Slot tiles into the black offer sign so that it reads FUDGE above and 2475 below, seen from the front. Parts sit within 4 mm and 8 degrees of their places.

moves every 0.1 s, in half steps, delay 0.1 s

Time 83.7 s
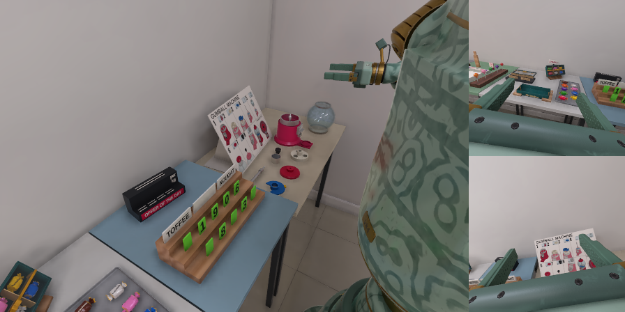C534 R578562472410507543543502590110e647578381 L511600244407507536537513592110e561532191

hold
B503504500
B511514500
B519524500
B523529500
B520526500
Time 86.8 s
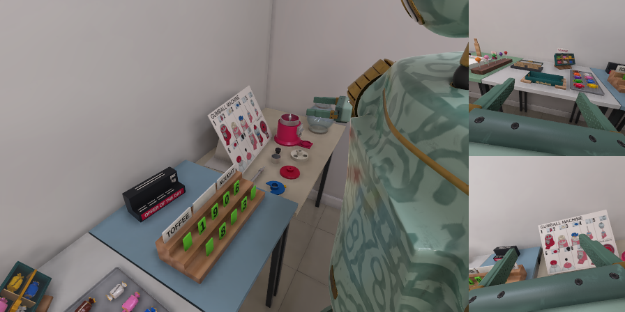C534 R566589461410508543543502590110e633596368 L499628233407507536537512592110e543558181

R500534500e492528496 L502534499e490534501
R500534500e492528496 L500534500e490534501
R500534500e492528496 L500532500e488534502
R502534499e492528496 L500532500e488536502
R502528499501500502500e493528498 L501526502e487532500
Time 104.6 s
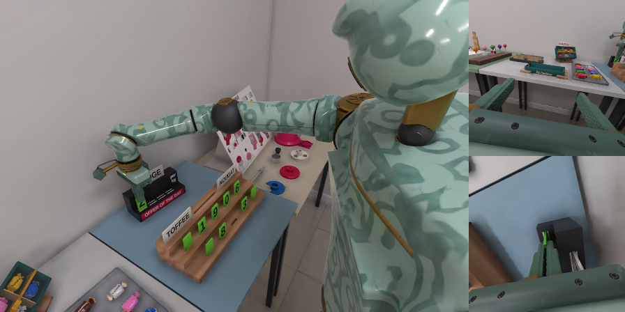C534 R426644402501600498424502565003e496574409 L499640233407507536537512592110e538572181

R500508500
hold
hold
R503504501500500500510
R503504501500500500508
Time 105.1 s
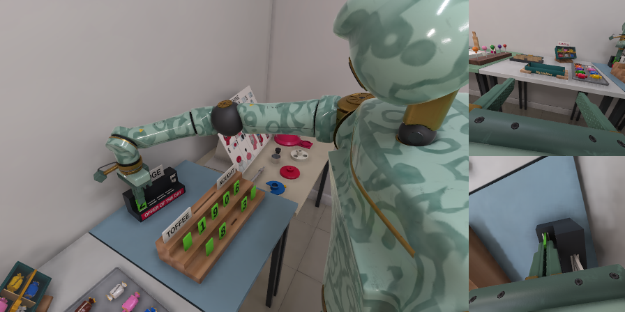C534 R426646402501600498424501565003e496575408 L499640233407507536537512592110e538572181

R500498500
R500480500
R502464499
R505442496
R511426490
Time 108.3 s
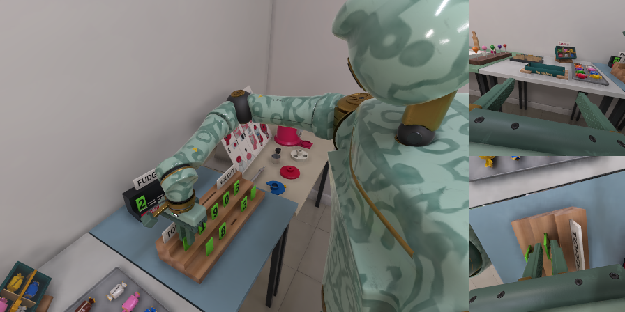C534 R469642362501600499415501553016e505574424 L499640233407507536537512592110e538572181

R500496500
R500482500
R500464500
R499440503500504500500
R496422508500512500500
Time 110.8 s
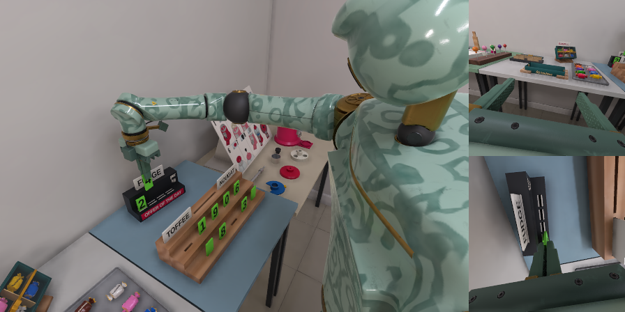C534 R432627407501600498582498442003e503574421 L499640233407507536537512592110e538572181

R499550503501506502500
R500532500
R500514500
hold
hold
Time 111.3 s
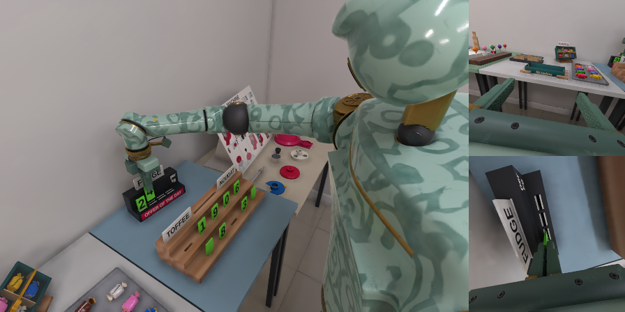C534 R431639409501600499576498435003e503581419 L499640233407507536537512592110e538572181

hold
R502506499502498499500
R504514499503498501500
R502516499503500501500
R500514500
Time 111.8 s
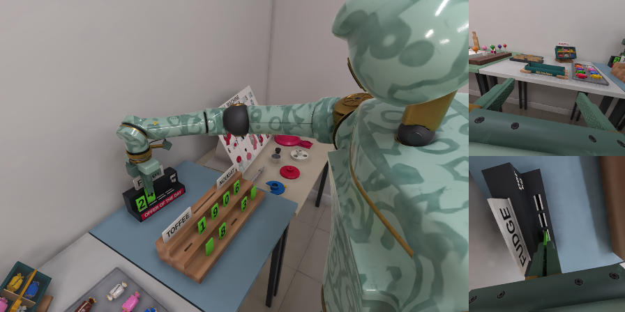C534 R432641409500600500576500436003e503582419 L499640233407507536537512592110e538572181

R501516497
R502518499
R501518502
R500514500
hold
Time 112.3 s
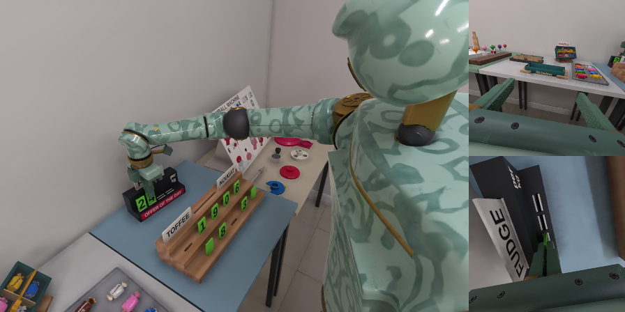C534 R432646409500600500576500435003e503584418 L499640233407507536537512592110e538572181

R502504499
hold
hold
R502504499500500500510
R502504499500500500508
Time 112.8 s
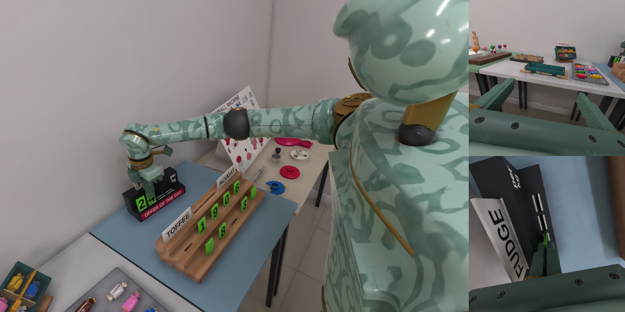C534 R432646409500600500576500435003e503584418 L499640233407507536537512592110e538572181

hold
hold
R500488500
R500474500
R504454501
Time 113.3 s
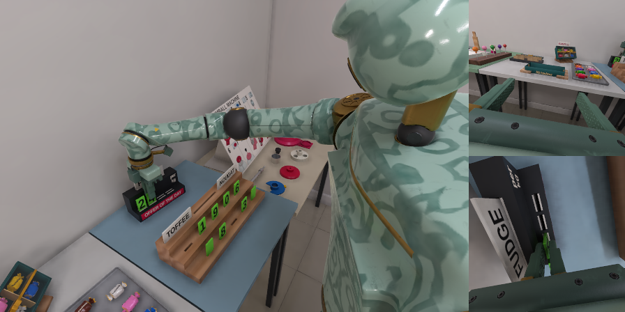C534 R432646409500600500576500435011e503584418 L499640233407507536537512592110e538572181

R509434501
R528430503500498500500
R556442505499496498500
R583464511499496498513
R605484512499496498500
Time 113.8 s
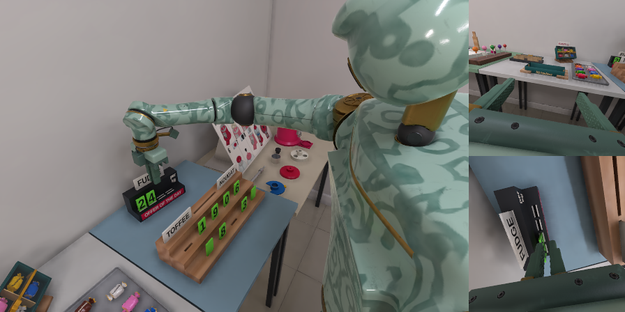C534 R440629409500600500578500437011e508578427 L499640233407507536537512592110e538572181

R616496513497494499500
R620498514497494499500
R620500514499494498500
R619500512499494498500
R619500512499494498500
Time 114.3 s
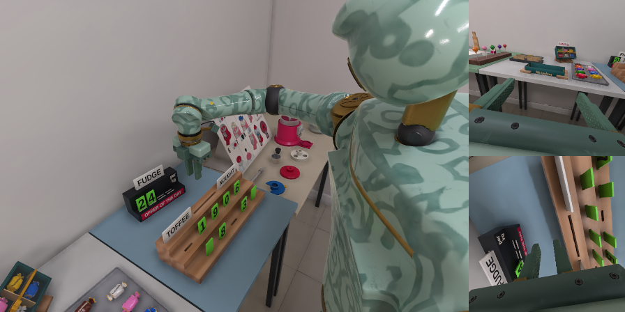C534 R471628413499600500581501441024e532578446 L499640233407507536537512592110e538572181

R620500514499494496500
R620506514499494496500
R618518514497492499500
R609532513
R596546511499496498500
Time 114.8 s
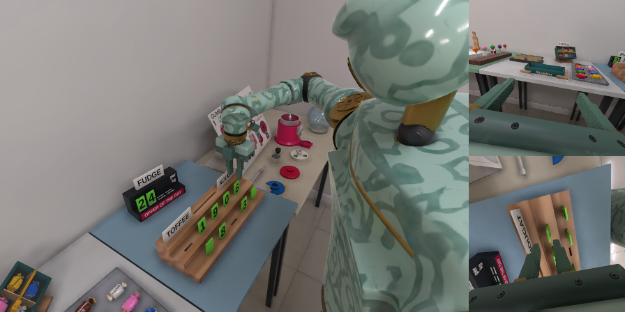C534 R503630416500600500584500446024e561571455 L499640233407507536537512592110e538572181

R567546506499496498500
R537536503
R515520501
R504508501
hold
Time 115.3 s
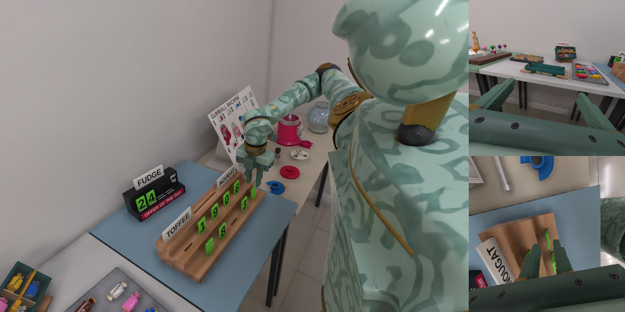C534 R516640417500600500585500448024e573564456 L499640233407507536537512592110e538572181

hold
R500518500
R501536497
R501538497
R500530500500500500492
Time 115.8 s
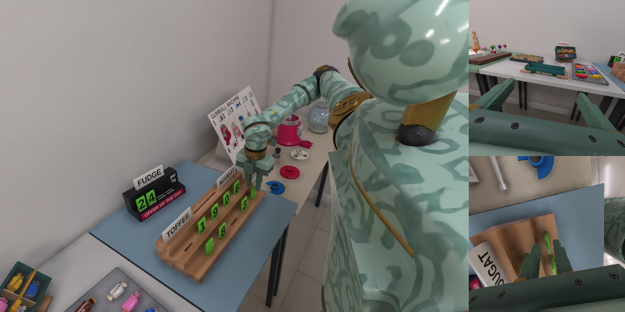C534 R516645417501600500585499448024e572566456 L499640233407507536537512592110e538572181

R500516500
hold
hold
R500498500500500500484
hold
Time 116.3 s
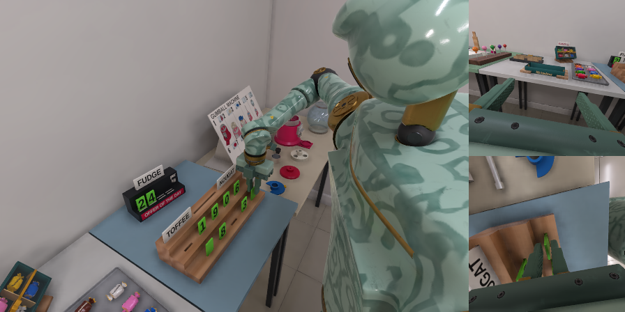C534 R516648417501600500585499448003e571568456 L499640233407507536537512592110e538572181

R500496500
R500484500
R500466500
R496440499501496502500
R489420499501486502500
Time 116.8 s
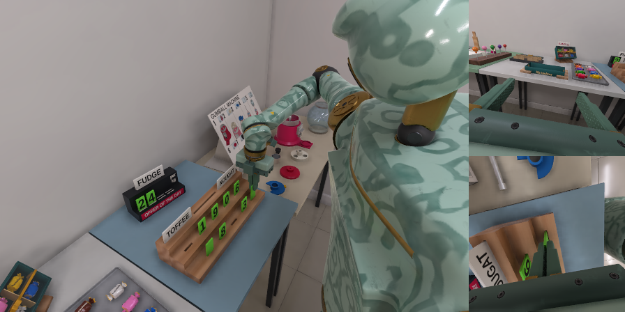C534 R515644417501600499585499447003e572566456 L499640233407507536537512592110e538572181

R470410499499464498500
R447412498499442498500
R426426499499422498500
R415446498500408500500e418530495
R411470497500402500500e413520490
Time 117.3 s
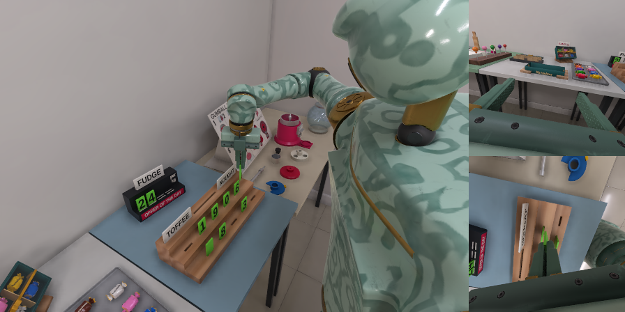C534 R502621417501600499600499496003e566567456 L499640233407507536537512592110e538572181

R411490497501404502500
R411498497501404502500
R411500497500402500500
R411500497501400502500
R411502497499400503500
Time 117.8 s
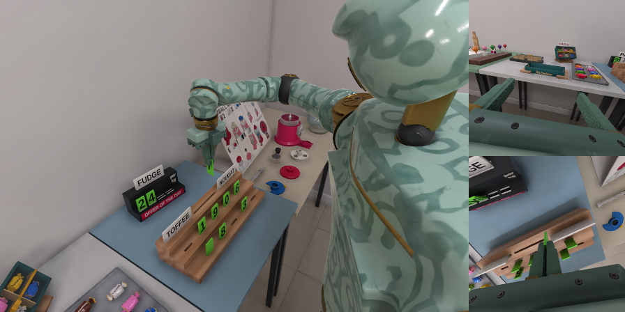C534 R478618416502600499564500577003e543571452 L499640233407507536537512592110e538572181

R411508497499402503500
R411518497501402502500
R411540499501402502500
R411560499501402502500
R415570498499406503500
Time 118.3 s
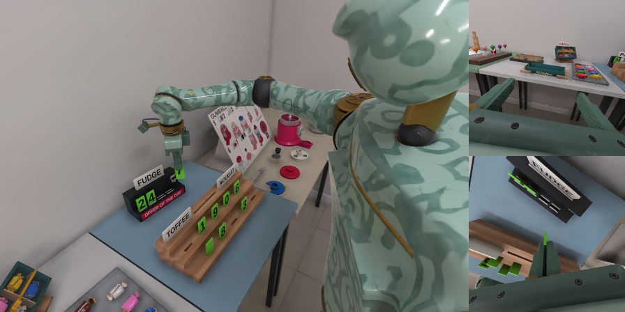C534 R454624416502600499477502597003e523570442 L499640233407507536537512592110e538572181

R422570498499412503500
R441556500501434502500
R462536500501456502500
R483518499501478502500
hold
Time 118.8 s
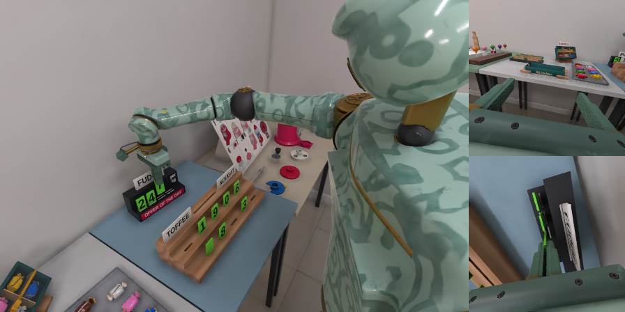C534 R438638416501600499424502565003e508574428 L499640233407507536537512592110e538572181

hold
R500500500
hold
hold
R502506499
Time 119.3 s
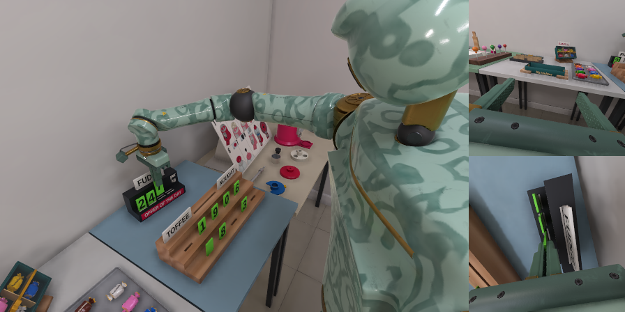C534 R437639416501600499424501565003e508574427 L499640233407507536537512592110e538572181

R502512499498500501500
R500516500
R501516502
R500516500
R500516500
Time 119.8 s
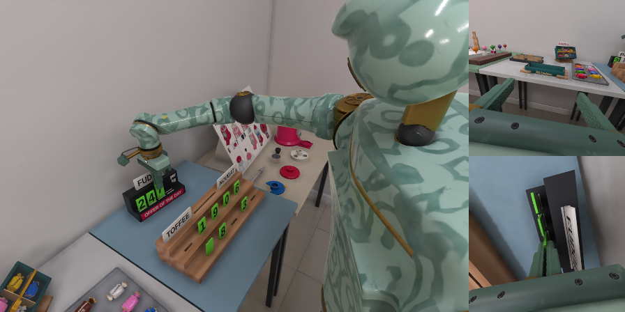C534 R437643416501600498424502565003e508576427 L499640233407507536537512592110e538572181

R500516500
R500514500
R501508502
hold
hold
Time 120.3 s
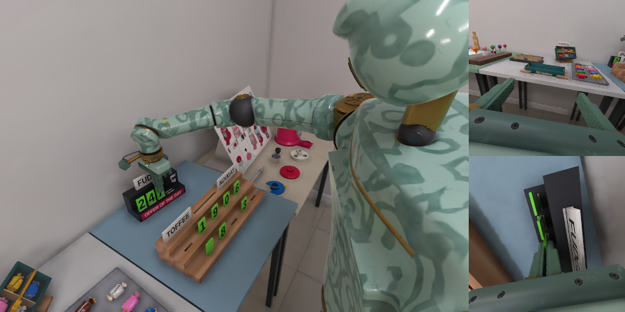C534 R437646416501600498424502565003e507578426 L499640233407507536537512592110e538572181

R501502502500500500510
R501502502500500500508
R502498499
R501482497
R502464499
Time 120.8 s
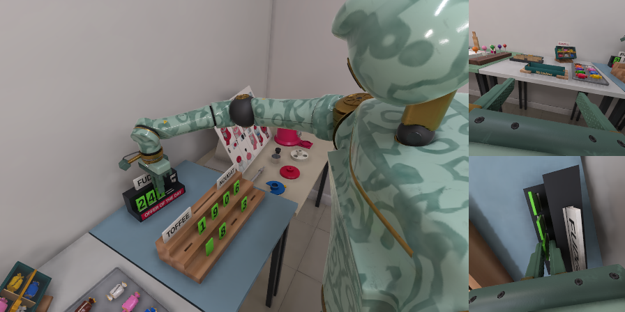C534 R437646416501600498424502565011e508578426 L499640233407507536537512592110e538572181

R503444497
R511430490
R528436470500498500500
R547452449500496500513
R562474432500494500500
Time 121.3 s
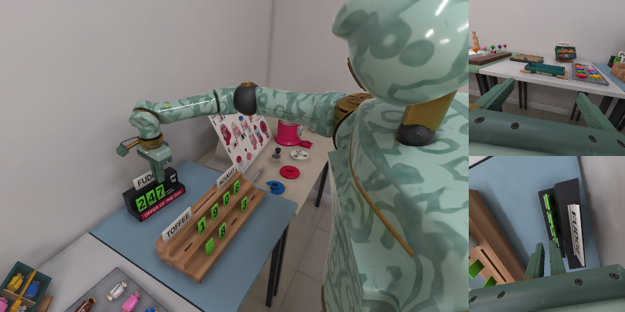C534 R441631411500600498423501564011e510571431 L499640233407507536537512592110e538572181

R572490418500492500500
R579498412499492498500
R579500412499494498500
R577502412499494498500
R579504412499492498500e498520494
